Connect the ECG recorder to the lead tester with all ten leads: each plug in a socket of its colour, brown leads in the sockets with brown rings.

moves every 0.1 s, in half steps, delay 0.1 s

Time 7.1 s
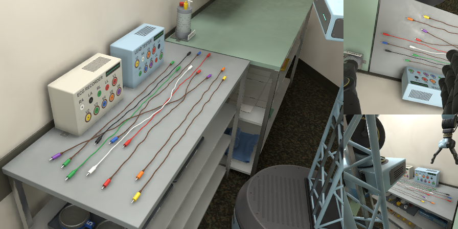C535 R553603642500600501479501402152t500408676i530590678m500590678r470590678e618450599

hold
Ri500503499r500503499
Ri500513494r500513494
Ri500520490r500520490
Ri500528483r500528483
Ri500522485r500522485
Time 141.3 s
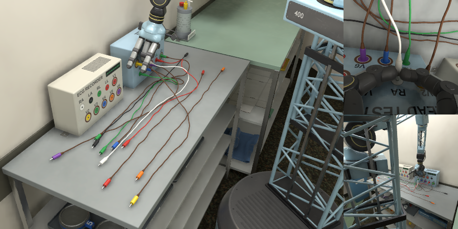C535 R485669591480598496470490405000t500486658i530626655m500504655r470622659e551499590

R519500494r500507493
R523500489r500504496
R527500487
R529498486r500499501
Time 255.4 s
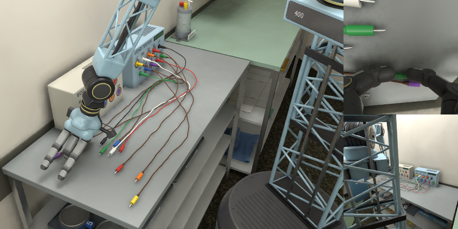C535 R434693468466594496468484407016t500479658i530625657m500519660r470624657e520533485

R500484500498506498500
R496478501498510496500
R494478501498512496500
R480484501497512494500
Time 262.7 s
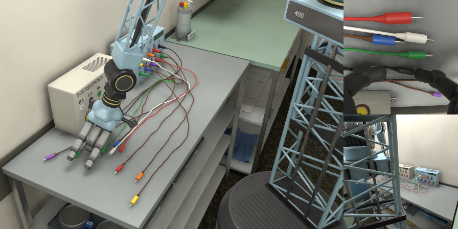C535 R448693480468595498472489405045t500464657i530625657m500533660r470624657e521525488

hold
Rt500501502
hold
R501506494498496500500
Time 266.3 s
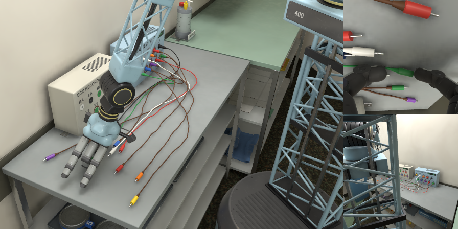C535 R449693463468595498473489404045t500465658i530625657m500533660r470624657e525527474

hold
R499492496
R502480498
R509472511t500501501
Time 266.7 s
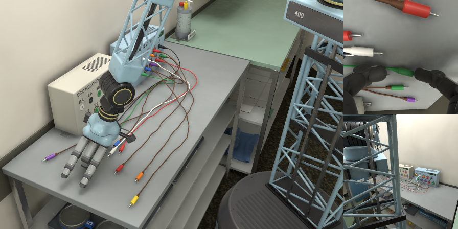C535 R449692462467595498473488404045t500465659i530625657m500533660r470624657e525525475

R522470529t500500499
R536480548
R546492563
R551500570
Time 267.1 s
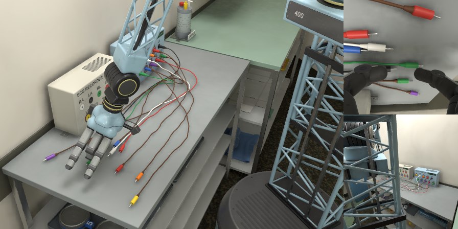C535 R453688467467594497473488405044t500465658i530625657m500533660r470624657e526519478

R551500570
R546504563
R539510552
R524522531
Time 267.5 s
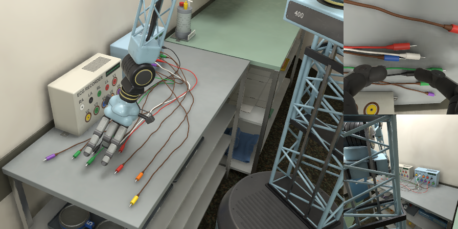C535 R463688481467594497473487405044t500465658i530625657m500533660r470624657e525514484

R510532513
R504530501
R500520500
R496506497
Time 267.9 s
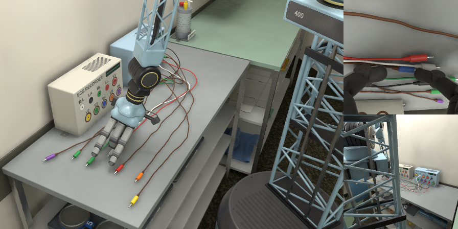C535 R467693485467594497473488405044t500465658i530625657m500533660r470624657e523518486

R493506489
R485506480
R480506470t500499502m500501500
R475506459
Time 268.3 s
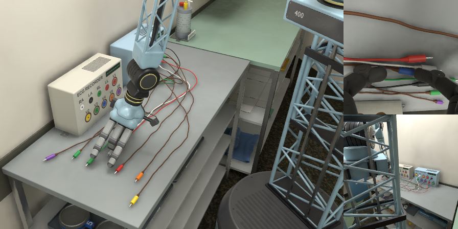C535 R465693484467595498473488404044t500465657i530625657m500532660r470624657e523519485

R472506451
R471506443
R472506439
R472506439t500501502
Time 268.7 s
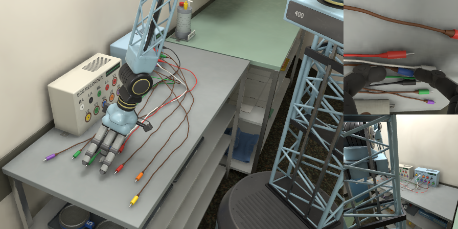C535 R460693475468595498473489404046t500464657i530625657m500533660r470624657e524521480

R474506439
R476508437
R480508436
R480508436
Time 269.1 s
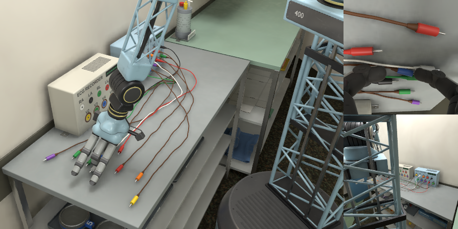C535 R455693464468595498473489404046t500464658i530625657m500533660r470624657e526524473

R480508436t500502501
R480508440
R482508450
R485508460
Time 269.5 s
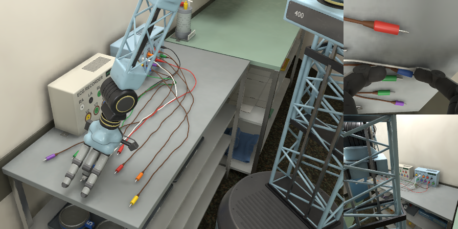C535 R451693451468595498473489404045t500464658i530625657m500532660r470624657e528528465

R488508469t500502501m500501501
R494508481
Rt500502501
R499508494t500502501
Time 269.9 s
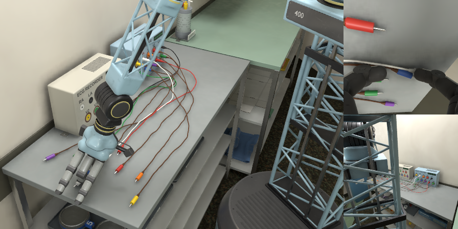C535 R449693446468595498473489404045t500465658i530625657m500533660r470624657e529530464

hold
Rm500501501
hold
hold
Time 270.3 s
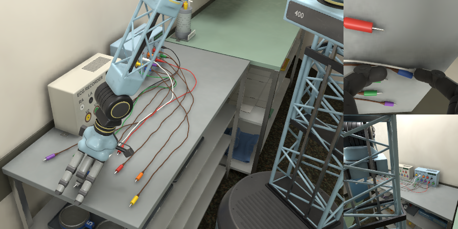C535 R449693446467595498473489404044t500465658i530625657m500533660r470624657e529530464

hold
hold
hold
R499492496
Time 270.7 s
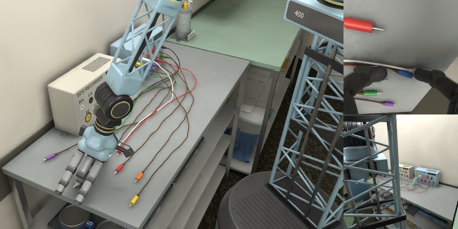C535 R449693446467595498473488404044t500465658i530625657m500533660r470624657e529530464

R502476500t500501501
R512470519
R528472545t500499499m500500499
R543486569
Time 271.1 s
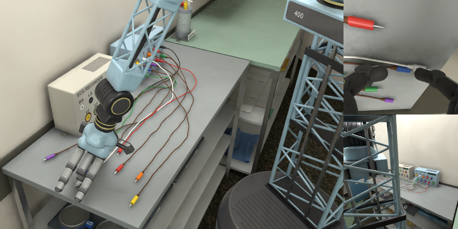C535 R451689448467594497473488404044t500466659i530625657m500533661r470624657e529523466

R551494582
R558500589
R560498591
R555502584
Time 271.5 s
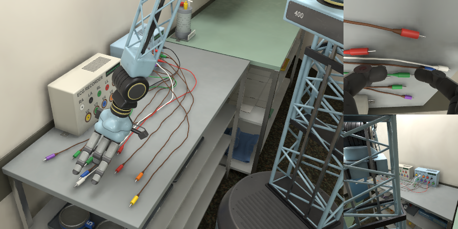C535 R462688465467594497473487405045t500465658i530625657m500533660r470624657e528516474

R545506569e491486537
R528520545e487506528
R515532522e487524512
R505532507e492528497
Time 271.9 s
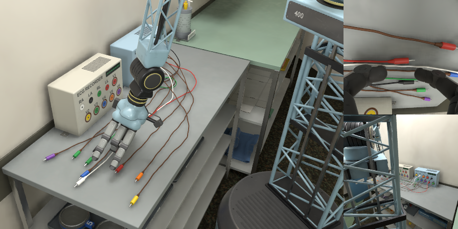C535 R469689477467594497473487405045t500465658i530625657m500533660r470624657e527514479

R502524500e495522495
R497510494e499510494
R497504488e501506492
R493504479e502506488
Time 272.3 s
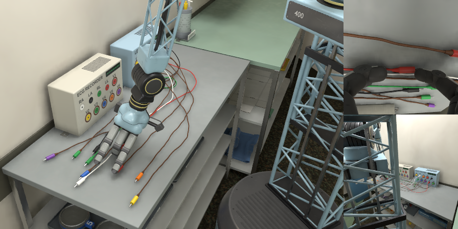C535 R470693478467594497473488405045t500465657i530625657m500533660r470624657e525518479

R490504467m500500501e505508479
R485504458t500500501e507512473
R482504450e508512471
R482504450
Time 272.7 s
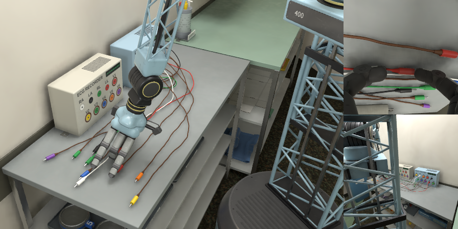C535 R468693472467594497473488404045t500465657i530625657m500533660r470624657e527519475

R484504454
R487504463
R490504471t500500502
R496504482
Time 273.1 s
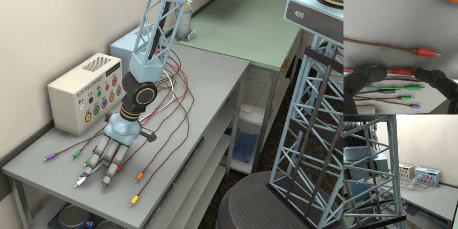C535 R464694463467595498473488404045t500465657i530625657m500533660r470624657e529521469

hold
hold
hold
R499484496t500501500m500497499
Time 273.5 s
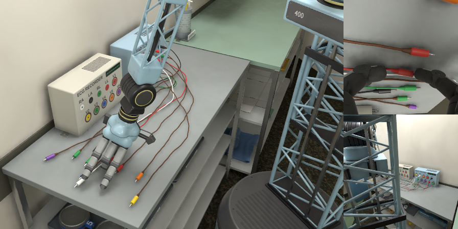C535 R464693462467594498473488404046t500464658i530625657m500533661r470624657e529522468

R501464494500496500500t500504500m500494500
R506452487500482498500t500508500m500491500
R516454480499466496500t500511500m500489500
R519462471499454496500t500512500m500495500
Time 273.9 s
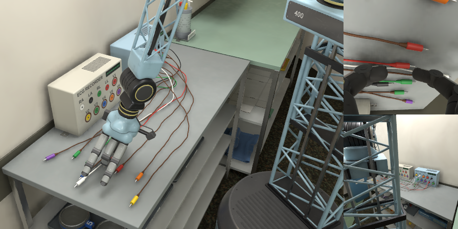C535 R465688460468595496478489403038t500467658i530625657m500528660r470624657e530516470

R522472467499446494500m500495500
R525482462501442494500t500499498m500496498
R526486464501442494500t500505495i500497503m500483492r500497502
R527488460503444492500t500499499i500500499m500498500r500500499
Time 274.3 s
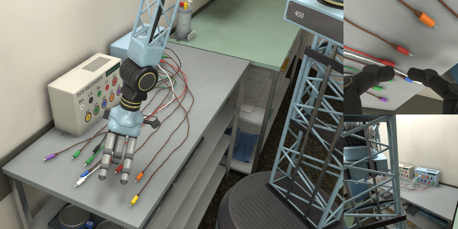C535 R469682454474596487513490401020t500477658i530625657m500521660r470624657e527510482

R527490460503444492500t500502501i500500499r500501499
R529492458505442493500t500506498i500499501m500494498r500499501
R531494458505442493500t500501501i500502499m500503501r500501499
R534494451507444493500e487518528
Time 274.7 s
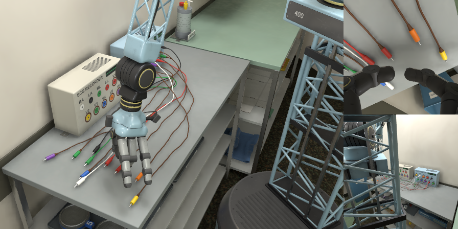C535 R476680445486597482555492417009t500480656i530624658m500513657r470623658e523511496

R536496451507444493500e490522513
R538500449507446495500t500499501m500503502e494520499
R536500451506450497500m500501501e494520499
R531502456504458498500e495518495
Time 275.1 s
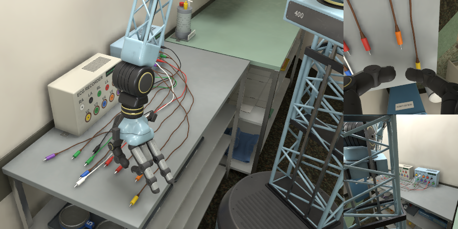C535 R483679434497599485583494444016t500479658i530624657m500518660r470624657e522515496

R526504464504466498500e497516490
R519506475502476500500e497516490
R512506482502484500500
R507504493
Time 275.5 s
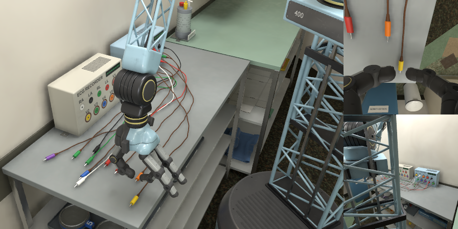C535 R488680428501599487593495464016t500479658i530624657m500518660r470624657e521518495

R502502498500498500500
hold
hold
R499518496
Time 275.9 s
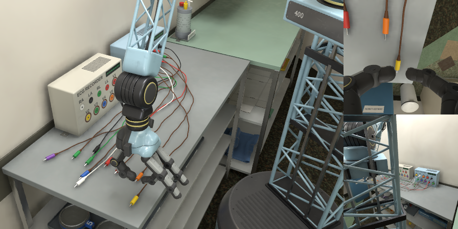C535 R489680427501599487594495466016t500479658i530624657m500518660r470624657e521518494

R497538490
R494554487500498500500
R493554489
R497548492
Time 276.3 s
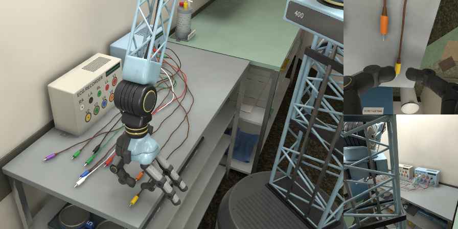C535 R488688425501599487594494467016t500479658i530624657m500518660r470624657e519527491

R497538494
R499526496
R500518500
hold
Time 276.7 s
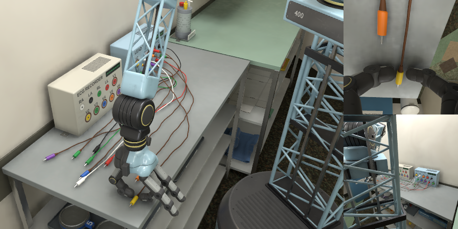C535 R487695424501599487594495467015t500480657i530624657m500518660r470624657e519532490

R502508500500498500500
Rt500499502
hold
Rt500500502m500499500
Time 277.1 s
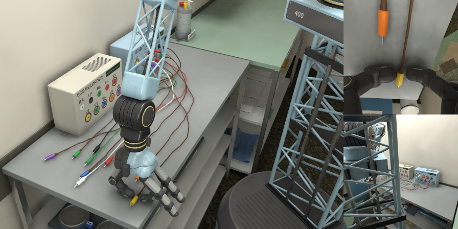C535 R487695424501599487594495467015t500480656i530624657m500518660r470624657e519532489

Rt500503502m500495501
R502508502
Rt500503501m500495500
Rt500503501m500495500
Rt500501500m500496498r500499501
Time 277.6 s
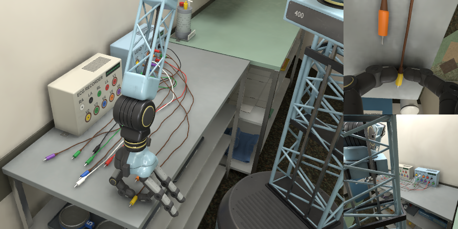C535 R487695424500599487594495467008t500483657i530624657m500514660r470624657e519532489

Ri500498501m500496498r500498502
Rt500501500i500498502m500495498
Ri500498502r500497503
R502504500m500496499r500496503
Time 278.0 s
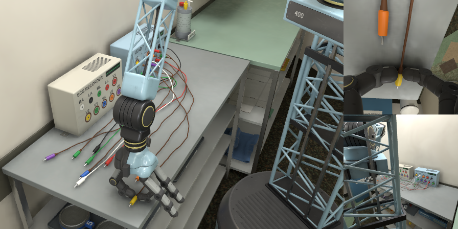C535 R487696424501599487594495467006t500483656i530621661m500513659r470623658e519532489

R502500500r500496504
R502492500
R502484502
R500476502t500503499m500496498r500501499
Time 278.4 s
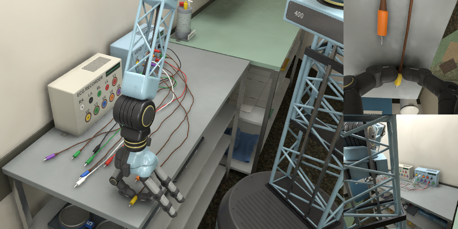C535 R488695424501599487594495467006t500483657i530621660m500512660r470620662e519532490

R500476500i500499500r500501499
R500486498i500499501m500496498
Rt500504499i500498501m500495498r500500499
Rt500504498i500495504m500494497r500500499
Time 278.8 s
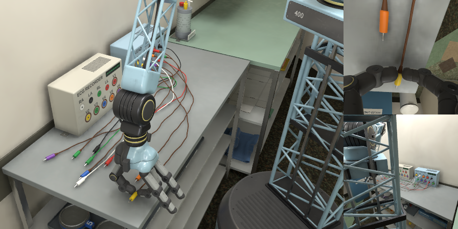C535 R488691424501599487594495467005t500484657i530620661m500512660r470617664e519528491

Rt500505498m500493497r500500499
Ri500494505m500492496r500502499
Rt500506497i500495503r500503498
Ri500497502m500491496r500503498
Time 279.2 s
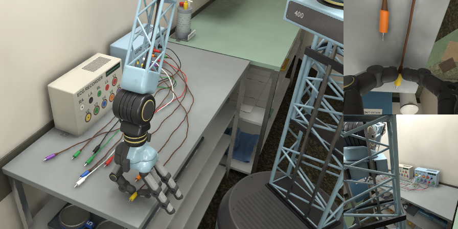C535 R488691424501599487594495467004t500484657i530614666m500511659r470614666e519528491

hold
Rt500507496i500496503m500490495r500499501
Rt500508495i500495503m500489494r500498501
hold
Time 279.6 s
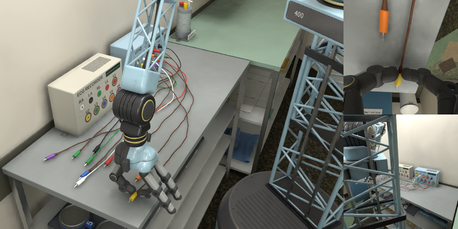C535 R488691424501599487594495467003t500484657i530609669m500511660r470614666e519528491

Rt500509495i500497502m500487494r500498501
Ri500495502m500487493r500501499
hold
Rt500510494i500495502m500486492r500503498
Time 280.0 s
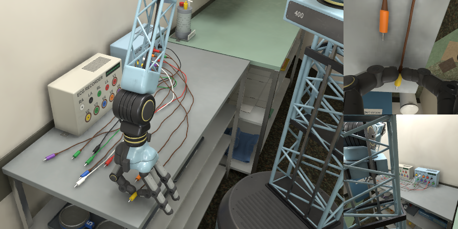C535 R488691424501599487594495467003t500484657i530603672m500511660r470607671e519528491

Rt500511494i500496502m500485492r500503498
Rt500511493i500495503m500484491r500503498
hold
Ri500496502r500501499
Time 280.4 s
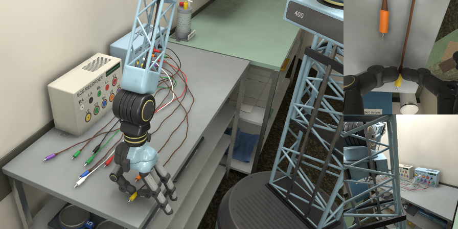C535 R488691424501599487594495467003t500485657i530599674m500511660r470607671e519528491

hold
hold
Ri500516491r500509494
Ri500522487r500509494
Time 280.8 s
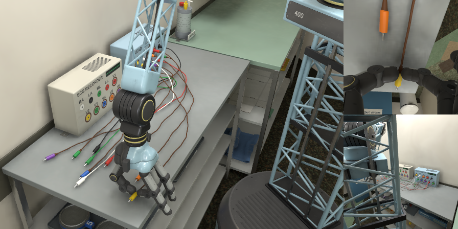C535 R488691424501599487594495467003t500485657i530599674m500511660r470605672e519528491

Ri500521486
Ri500517487r500509493
Ri500511491r500510492
Rr500510491
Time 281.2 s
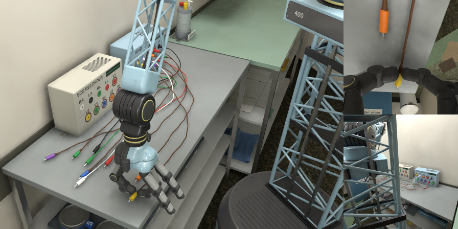C535 R488691424501599487594495467003t500485657i530622659m500511660r470615665e519528491

Rr500509492
hold
hold
R499482506500508500500
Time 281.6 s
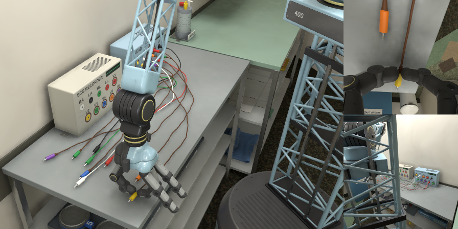C535 R488691424501599487594495467003t500485657i530626656m500511660r470623658e519528491

R496464513500518500500
R489456524500530500500
R486462534500538500500
R476468551500548498500
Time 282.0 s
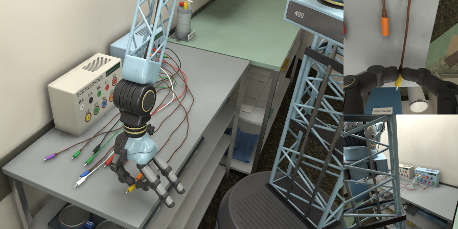C535 R486685428499599487588495453003t500485657i530626656m500511660r470624657e521522491

R468470567500554498500
R460476586500558498500
R454482597500558500500
R449490607502556500500
